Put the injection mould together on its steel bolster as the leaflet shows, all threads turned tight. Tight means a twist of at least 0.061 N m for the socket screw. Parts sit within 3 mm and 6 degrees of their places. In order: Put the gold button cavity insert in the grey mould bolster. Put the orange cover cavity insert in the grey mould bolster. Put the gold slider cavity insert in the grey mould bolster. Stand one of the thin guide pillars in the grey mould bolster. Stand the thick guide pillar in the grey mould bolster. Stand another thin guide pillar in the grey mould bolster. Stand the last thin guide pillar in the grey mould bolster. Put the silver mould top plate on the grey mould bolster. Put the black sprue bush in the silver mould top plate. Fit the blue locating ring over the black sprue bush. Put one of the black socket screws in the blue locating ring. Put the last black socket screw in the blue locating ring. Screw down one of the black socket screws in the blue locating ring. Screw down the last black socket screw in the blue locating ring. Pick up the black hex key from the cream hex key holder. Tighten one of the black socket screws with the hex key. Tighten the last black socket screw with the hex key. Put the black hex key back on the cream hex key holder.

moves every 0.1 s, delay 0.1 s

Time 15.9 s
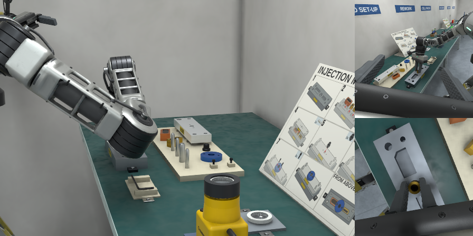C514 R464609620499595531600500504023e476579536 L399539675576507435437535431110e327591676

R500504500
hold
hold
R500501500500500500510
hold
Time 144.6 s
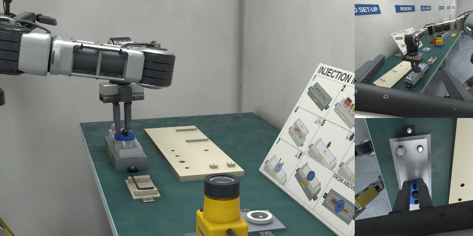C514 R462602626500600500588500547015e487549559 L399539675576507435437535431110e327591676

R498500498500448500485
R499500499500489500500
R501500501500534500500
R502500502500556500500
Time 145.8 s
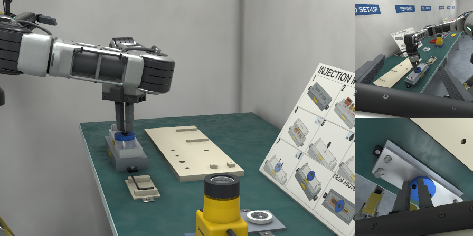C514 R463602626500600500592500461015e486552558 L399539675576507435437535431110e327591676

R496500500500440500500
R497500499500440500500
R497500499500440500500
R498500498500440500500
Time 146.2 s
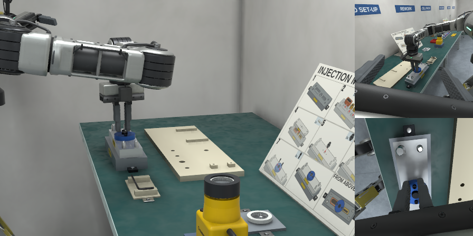C514 R462602626500600500589500547015e486549559 L399539675576507435437535431110e327591676

R498499498500448500485
R500500499500489501500
R501500501500534501500
R502501502500556500500
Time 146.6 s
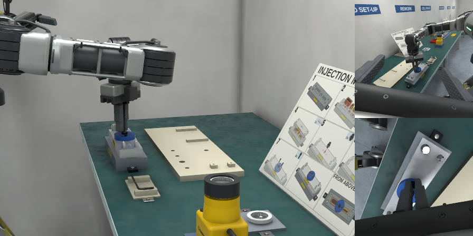C514 R462602626500600500563500578007e487547558 L398539675576507435437535431110e327591676

R503501502500560499500
R503501501500560500500
R503501500500560500500
R503500500500560500500
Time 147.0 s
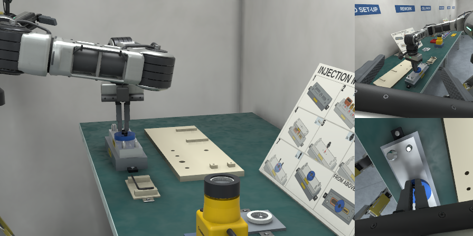C514 R463602627500600500600500500006e486550558 L399539675576507435437535431110e327591676

R503500499500552500510
R501500500500511500508
R499501501500466500500
R497500501500444500500
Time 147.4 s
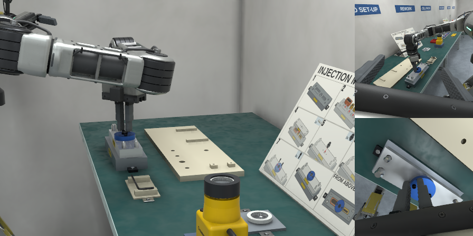C514 R463602626500600500592500461014e486552558 L399539675576507435437535431110e327591676

R496500500500440500500
R497500499500440500500
R497500499500440500500
R498500498500440500500
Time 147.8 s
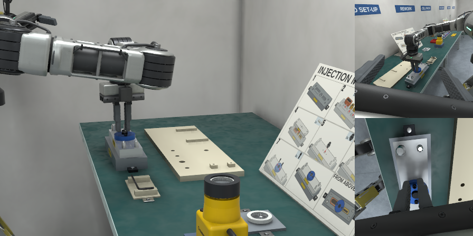C514 R462602626500600500588500547014e486549559 L399539675576507435437535431110e327591676

R498500498500444500500
R499500499500465500500
R499500500500487500500
R500500500
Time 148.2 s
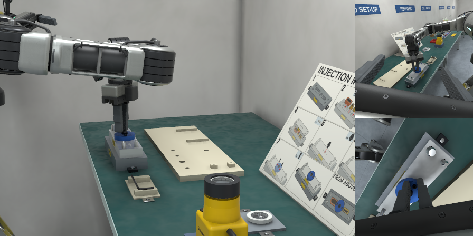C514 R461602626500600500543500590014e487547558 L399539675576507435437535431110e327591676

hold
R500500500500504500486
R501500501500525500500
R502500502500547500500
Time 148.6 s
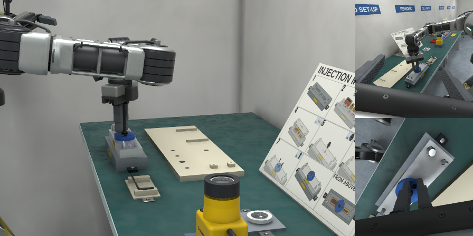C514 R461602626500600500548500588007e487547558 L399539675576507435437535431110e327591676

R502500502500558500500
R503500501500560500500
R503500501500560500500
R503500500500560500500
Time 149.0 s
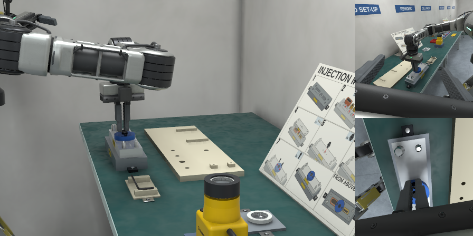C514 R462602627500600500597500522007e486549559 L399539675576507435437535431110e327591676

R503500499500560500500
R503500499500552500510
R501500500500511500508
R498500501500466499500
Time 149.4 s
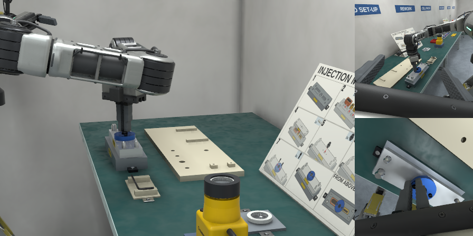C514 R464602626500600500586500449017e486552558 L399539675576507435437535431110e327591676

R497500501500444500500
R496500500500440500500
R497500499500440500500
R497499499500440500500
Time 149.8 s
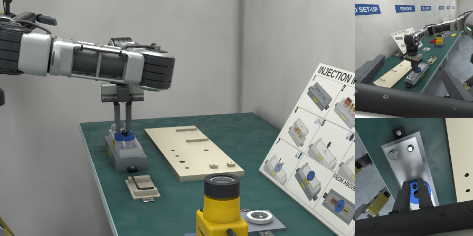C514 R462602626500600500597500526015e486550559 L399539675576507435437535431110e327591676

R498500498500440500500
R499500498500448500485
R500500499500489500500
R501500502500534500500
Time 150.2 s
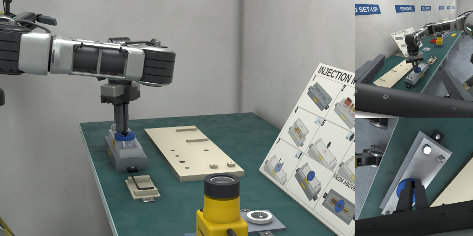C514 R462602626500600500552500585007e487548558 L399539675576507435437535431110e327591676

R502500502500556500500
R502500502500560500500
R503500501500560500500
R503500501501560500500
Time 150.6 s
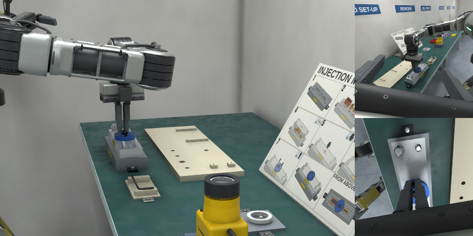C514 R462602626500600499597500522006e486549559 L399539675576507435437535431110e327591676

R503500500501560500500
R503500500500552500510
R501500500500511500508
R498500501500466500500
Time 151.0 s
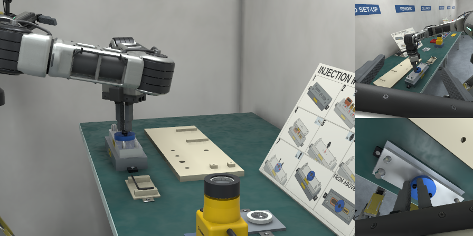C514 R464602626500600500586500449017e486552558 L399539675576507435437535431110e327591676

R497500500500444500500
R497500500500440500500
R497500499500440500500
R497500499500440500500
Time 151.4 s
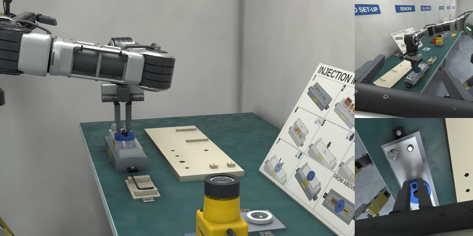C514 R462602626500600500597500526014e486550559 L399539675576507435437535431110e327591676

R497500498500440500500
R498500498500448500486
R500500500500489500500
R501500501500534500500
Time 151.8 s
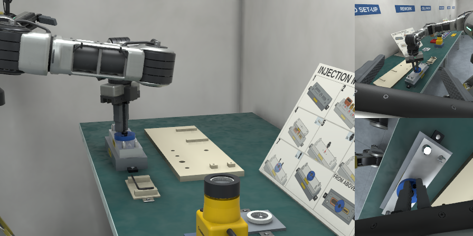C514 R461602626500600500552500585007e487548558 L399539675576507435437535431110e327591676

R502500502500556500500e500502499
R503500502500560500500
R503500501500560500500
R503500500500560500500
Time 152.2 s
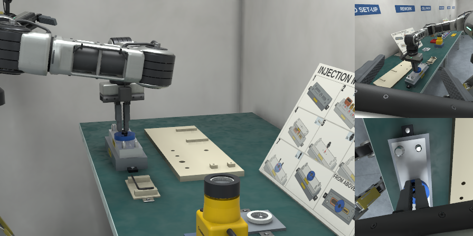C514 R462602627500600500597500522007e486549559 L399539675576507435437535431110e327591676

R503500500500560500500
R503500499500552500510
R501500500500510500508
R498500501500466500500
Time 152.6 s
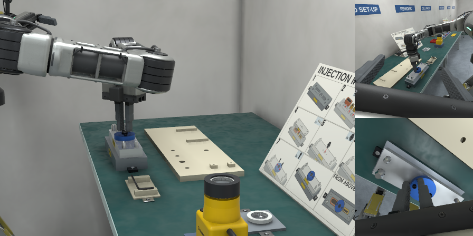C514 R464602626500600500586500449017e486551558 L399539675576507435437535431110e327591676

R497500501500444500500
R497500500500440500500
R497500499500440500500
R497500499500440500500
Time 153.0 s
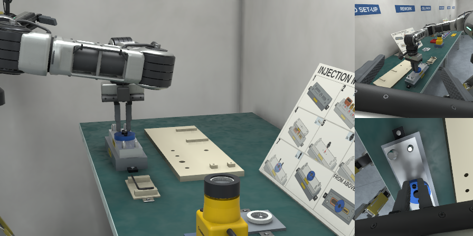C514 R462602627500600500597500526015e486549559 L399539675576507435437535431110e327591676

R498500498500440500500
R498500498500448500485
R499500499500490500500
R501500502500534500500
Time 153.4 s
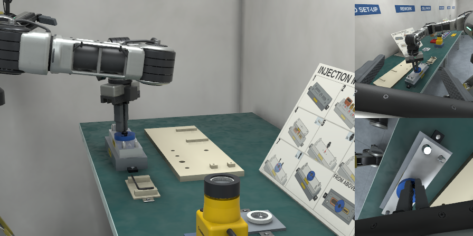C514 R461602626500600500552500585006e487547558 L399539675576507435437535431110e327591676

R502500502500556500500
R503500502501560500500
R503500501501560500500
R503500500500560500500
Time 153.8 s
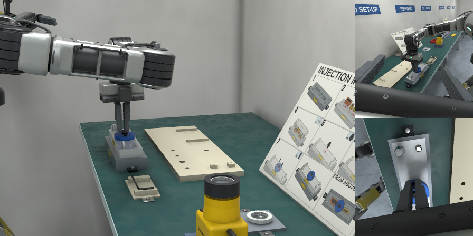C514 R462602627500600500597500523007e486549559 L399539675576507435437535431110e327591676

R503500499500560500500
R503500499500556500500
R502500499500535500500
R501500500500514500500
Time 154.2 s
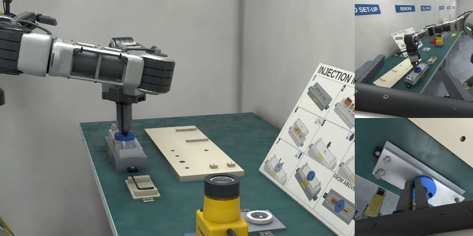C514 R463602626500600500583500444007e486552558 L399539675576507435437535431110e327591676

hold
hold
R500500500500500500510
R500500500500500500508
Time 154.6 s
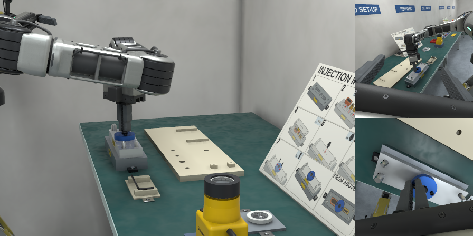C514 R463602626500600500580500440007e486552558 L399539675576507435437535431110e327591676

hold
hold
R501499500500499500500
R503492498501498499500
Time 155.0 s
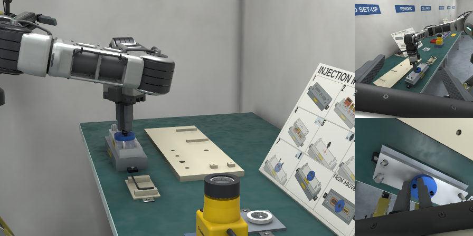C514 R464602626500600500580500440015e486552558 L399539675576507435437535431110e327591676

R507484493503496497500
R516484482509491494500
R526489471515485491503
R528495462519482491500
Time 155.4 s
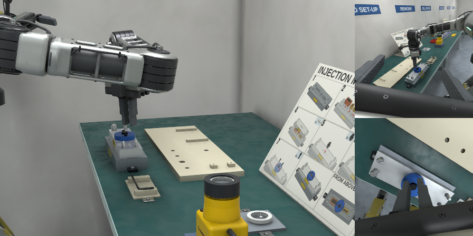C514 R469597621506599510585500448016e488549551 L398540676576507435437535431110e327591676

R525499458520481491500
R519501455520481492500
R514503453520481494500
R509505451519482496500
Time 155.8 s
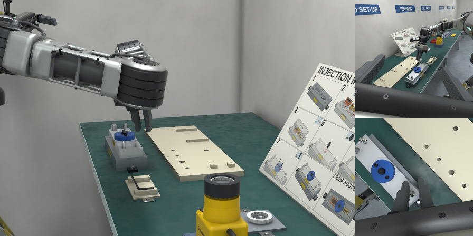C514 R478596603510590541597501474018e483550514 L399539675576507435437535431110e327591676

R505505452518483497500
R502504458516486498500
R500504464513488499500
R499505467512489499500
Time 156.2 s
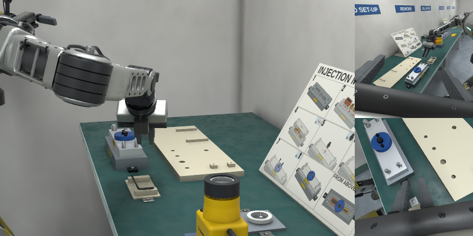C514 R480598584501577564600501497018e461541483 L398539675576507435437535431110e327591676

R498507468511490500500
R497508467511491500500
R495508467511490501500e480493490 Le500500500
R493511465511490501500e485499493
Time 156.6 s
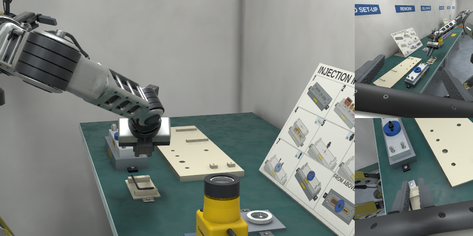C514 R479602569491566575599501511018e449534475 L399539675576507435437535431110e327591676

R492513465512490501500
R493515473509492501500
R496514484505495501500
R498509494502497500500
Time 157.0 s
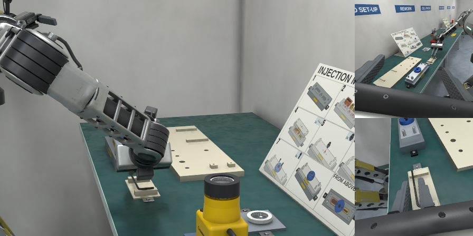C514 R476607556480554582597500523018e444533473 L399539675576507435437535431110e327591676

R499504498
hold
hold
R500506500
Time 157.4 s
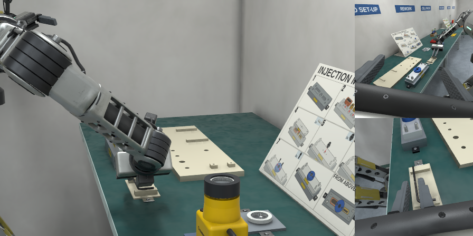C514 R476609555479553582597500525018e445534473 L399539675576507435437535431110e327591676

R501512500
R501514500500501501500
R500512499
R499507500
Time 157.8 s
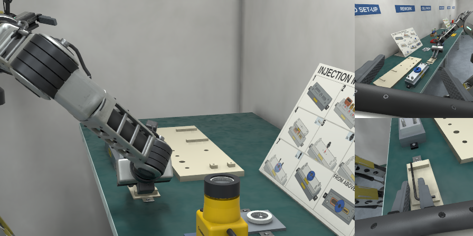C514 R476614555479553582597500524018e448535474 L399539675576507435437535431110e327591676

R500503500500500499482
hold
R500500500500500500500
hold
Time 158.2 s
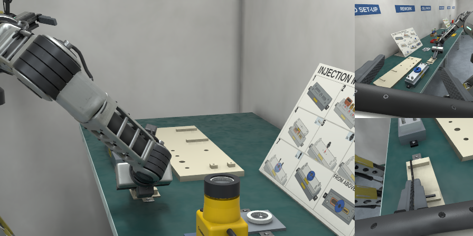C514 R476615555480553582597500524004e449536475 L399539675576507435437535431110e327591676

R500498500
R500490500499500500500
R500479502498499500500
R498467508495498499500
R497460514491497498500
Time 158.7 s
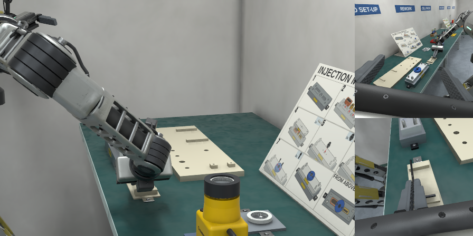C514 R476610555479554581597500525004e446534473 L399539675576507435437535431110e327591676

R494459522485494496500
R492463530479492494500
R491470536475491492500
R492476539472491490500
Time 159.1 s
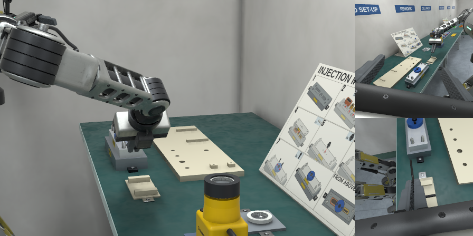C514 R473594564477572566594500533004e445532473 L398539675576507435437535431110e327591676

R494481539472491488500
R495484538473492487500e572517568
R495487538474492486500e566495584
R495489538474491485500e553476592 Le500500501
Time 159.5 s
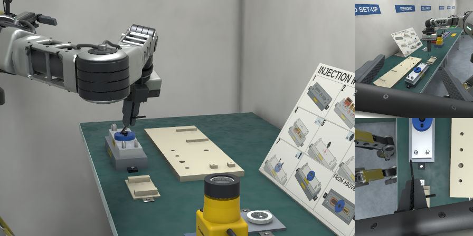C514 R470585581484594529589501546004e472542494 L399539675576507435437535431110e327591676

R495491538475490484500e536467598
R494492539476490483500e520465598
R494494539476490482500e503463599
R494498540476490482500e486458597
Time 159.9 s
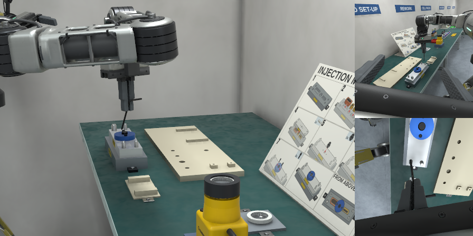C514 R468581597507599491582500558004e489529535 L399539675576507435437535431110e327591676

R495502540477490482500e471461591
R496506530484492486500e470473567
R497511517492495492500e478486539
R499509507497497497500e490494516
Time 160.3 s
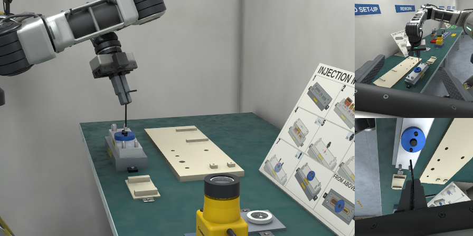C514 R466581613534586463573500568004e479514571 L398540676576507435437535431110e327591676

hold
hold
R499501500
hold
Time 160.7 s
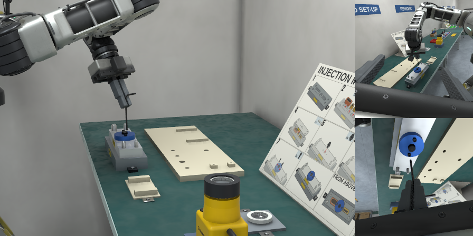C514 R466583615538584461572500570004e477513576 L399539675576507435437535431110e327591676

hold
R499505502
R499509504500501501500
R500508503
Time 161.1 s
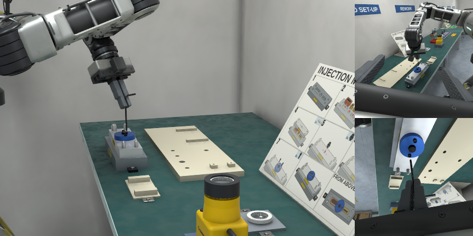C514 R466584615538584461572500570004e477513576 L399539675576507435437535431110e327591676

R500505501
hold
hold
hold
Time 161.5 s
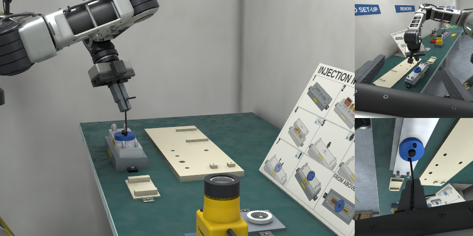C514 R466586616537584461572500569004e476515577 L398539675576507435437535431110e327591676

R499502499
R498502498
R498501497
hold
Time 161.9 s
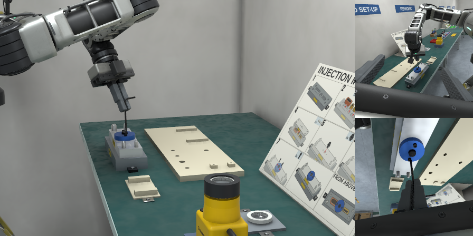C514 R465586616537584461572500569004e476514577 L399540675576507435437535431110e327591676

R499501499
R499501501
R500501501
R501501500
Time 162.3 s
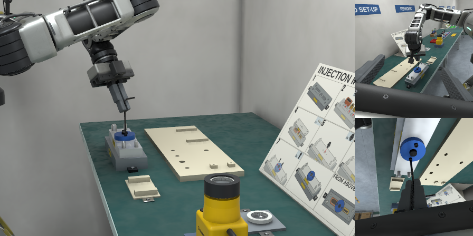C514 R465586615537584461572500569004e477515577 L399539675576507435437535431110e327591676

hold
R501501499
R501501500
R500501500500502499500
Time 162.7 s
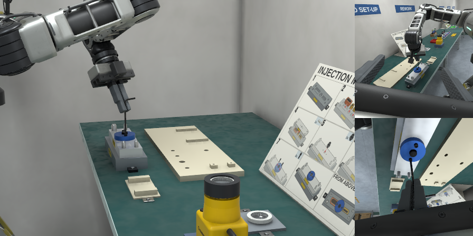C514 R465586615536585461572501569004e477515577 L399539675576507435437535431110e327591676

R499501500499512499500e493492507
R499501500500524500500
R500500500500530500500
R500500500500530500500
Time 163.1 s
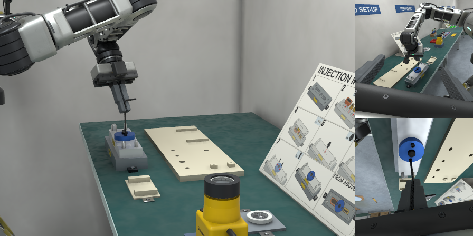C514 R465587615526584453587501550004e475513578 L398539675576507435437535431110e327591676

R499500500500530500500e501503500
R499500500501530500500
R499500500501530499500
R500500500500528500500
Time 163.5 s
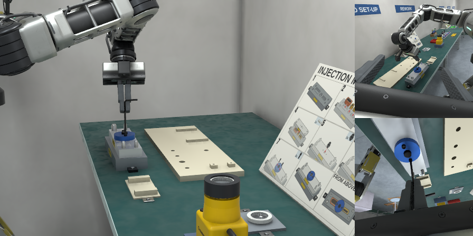C514 R465587615503584446600501507004e476516578 L399539675576507435437535431110e327591676

R499501500500518500500
hold
hold
hold
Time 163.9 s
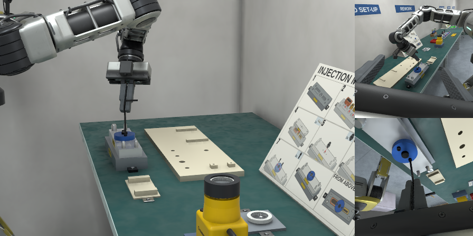C514 R465586615493584447599500486004e478517577 L398539675576507435437535431110e327591676

R500501500501509501500
R500501500501517501500
R499501501501521501500
R499501501500521500500
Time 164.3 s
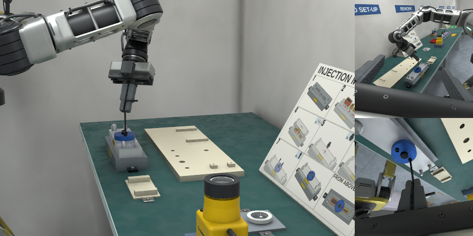C514 R465586615484584449595500470004e479518575 L399539675576507435437535431110e327591676

R499501501500522500500
R499502501501521500500
R500502501502513500500
hold
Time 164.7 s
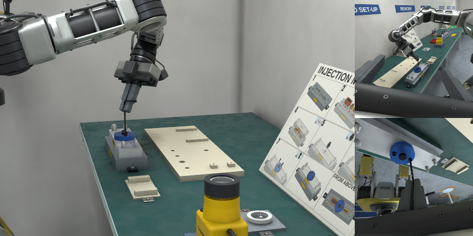C514 R465586615469584455583500444003e481519572 L399539675576507435437535431110e327591676

hold
R499502500501511500500
R499502500501522500500
R499502501502527500500
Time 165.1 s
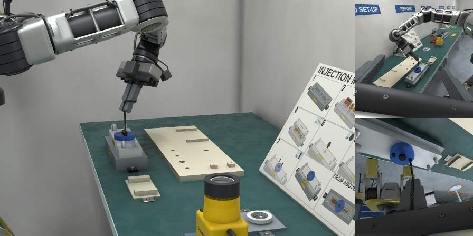C514 R465586615465584458576500435003e481519570 L398539675576507435437535431110e327591676

R499502501501527500500
R499502501501527499500
R499502501501525500500e505496478
R499502501502517500500
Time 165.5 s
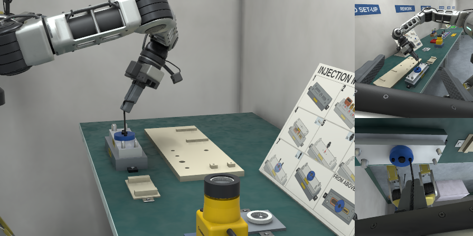C514 R465586615452584474546500411003e485519562 L399539675576507435437535431110e327591676

hold
hold
hold
R500503501502490499500
